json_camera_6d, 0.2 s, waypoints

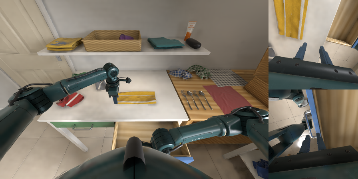R 100 341 459, 0 79 61, 1 -61 79, 22. L -114 60 605, 0 73 68, 2 68 -73, 43. Base. Head 0 43. Camera 1404, 0 -73 -68
{"right": {"position": [0.100, 0.341, 0.459], "rotation": [-1.000, -0.004, 0.004, 0.006, -0.607, 0.795], "gripper": 0.022}, "left": {"position": [-0.114, 0.060, 0.605], "rotation": [1.000, -0.011, 0.013, 0.017, 0.682, -0.731], "gripper": 0.043}, "base": [0.000, 0.000, 0.000], "head": [0.000, 0.750]}

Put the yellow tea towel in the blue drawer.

{"right": {"position": [0.109, 0.303, 0.468], "rotation": [-1.000, -0.004, 0.004, 0.006, -0.641, 0.767], "gripper": 0.038}, "left": {"position": [-0.115, 0.059, 0.613], "rotation": [1.000, -0.012, 0.014, 0.018, 0.684, -0.729], "gripper": 0.046}, "base": [0.000, 0.000, 0.000], "head": [0.002, 0.748]}
